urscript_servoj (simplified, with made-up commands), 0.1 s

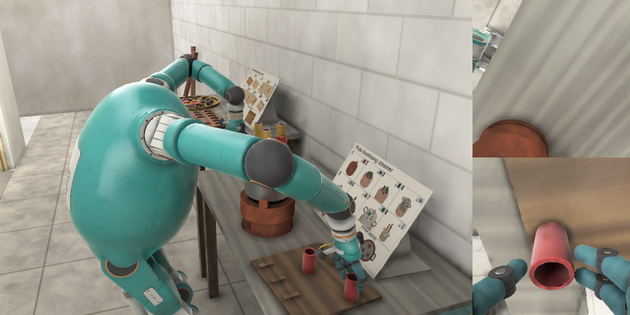R joints 79 92 -93 105 78 -42 -50, 463 -441 72, 25 -1 -97, 2 100 0, 43, tips 0 -31 146, 12 29 147, -12 29 147. L joints 97 84 -84 133 -91 76 101, 363 245 191, 0 2 -100, 87 50 1, 126, tips 0 95 132, 12 -93 134, -12 -93 134. Torso joints 443. Base. Camera -86 -1190 769, 28 89 -37, 95 -31 -2
right: servoj([1.3701, 1.6072, -1.6236, 1.8287, 1.3582, -0.7291, -0.8718])
right: rq_move(168)
right: set_thumb([0.000, -0.031, 0.146])
right: set_index([0.012, 0.029, 0.147])
right: set_middle([-0.012, 0.029, 0.147])
left: servoj([1.6892, 1.4593, -1.4736, 2.3209, -1.5811, 1.3190, 1.7624])
left: rq_move(0)
left: set_thumb([0.000, 0.095, 0.132])
left: set_index([0.012, -0.093, 0.134])
left: set_middle([-0.012, -0.093, 0.134])
set_torso([0.443])
set_base([0.000, 0.000, 0.0000])

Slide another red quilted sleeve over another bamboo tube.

right: servoj([1.3649, 1.6128, -1.6228, 1.8298, 1.3633, -0.7127, -0.8773])
right: rq_move(169)
right: set_middle([-0.012, 0.030, 0.147])
left: set_thumb([0.000, 0.095, 0.131])
left: set_index([0.012, -0.094, 0.134])
left: set_middle([-0.012, -0.094, 0.134])
set_base([0.000, 0.000, -0.0001])
